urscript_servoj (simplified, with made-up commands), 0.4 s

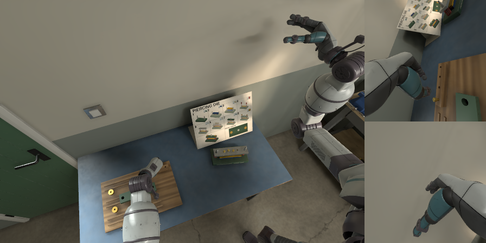R joints 65 39 16 128 23 -91 100, 622 -470 741, 93 36 0, 36 -93 6, 119, tips 21 -14 152, 30 130 154, 6 130 155. L joints 77 48 -69 88 85 -44 -56, 824 202 119, 44 5 -90, -20 98 -5, 13, tips 21 -35 153, 23 -82 155, 8 -54 93. Torso joints 529. Base. Camera 418 318 1156, 41 -37 -83, -71 -71 -3
right: servoj([1.1371, 0.6780, 0.2710, 2.2403, 0.4065, -1.5844, 1.7487])
right: rq_move(0)
right: set_thumb([0.021, -0.014, 0.152])
right: set_index([0.030, 0.130, 0.154])
right: set_middle([0.006, 0.130, 0.155])
left: servoj([1.3518, 0.8372, -1.1977, 1.5331, 1.4822, -0.7663, -0.9722])
left: rq_move(227)
left: set_thumb([0.021, -0.035, 0.153])
left: set_index([0.023, -0.082, 0.155])
left: set_middle([0.008, -0.054, 0.093])
set_torso([0.529])
set_base([0.000, 0.000, 0.0000])

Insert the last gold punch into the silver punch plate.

right: servoj([1.1370, 0.6784, 0.2724, 2.2405, 0.4073, -1.5842, 1.7486])
left: servoj([1.3307, 0.8226, -1.1604, 1.4094, 1.5811, -0.7811, -1.1436])
left: rq_move(229)
left: set_thumb([0.021, -0.034, 0.154])
left: set_index([0.023, -0.081, 0.155])
left: set_middle([0.008, -0.054, 0.092])
